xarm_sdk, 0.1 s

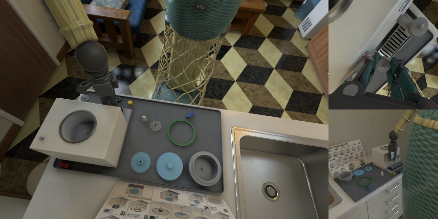R 646 -265 140, 5 1 -100, -87 -50 -5, 31. Base. Camera 919 -3 708, -46 -6 -88, -24 97 6
arm.set_servo_cartesian([645.6, -265.1, 140.4, -177.2, -1.1, -60.3])
arm.set_gripper_position(238)
base.move(0.0, 0.0, 0.0)

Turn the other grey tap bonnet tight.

arm.set_servo_cartesian([645.0, -265.0, 141.0, -176.6, -0.2, -74.8])
arm.set_gripper_position(217)
